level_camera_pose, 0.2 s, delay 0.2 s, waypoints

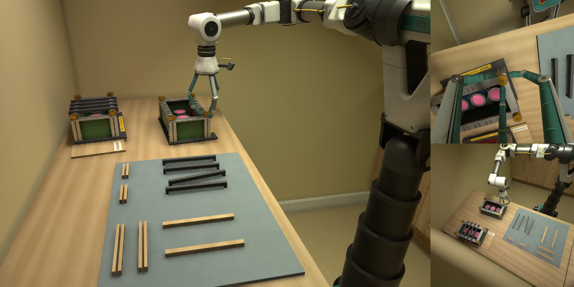R -27 417 1091, 0 100 0, -54 0 -84, 36, tips 0 -24 199, 22 12 199, -20 13 199. Base. Camera 521, 0 44 90, 100 -1 0
R493604523500600500446500416036t500500500i500500500m500500500 B500500500

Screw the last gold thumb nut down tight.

R492595526500600500446500416037i500501500m499500500
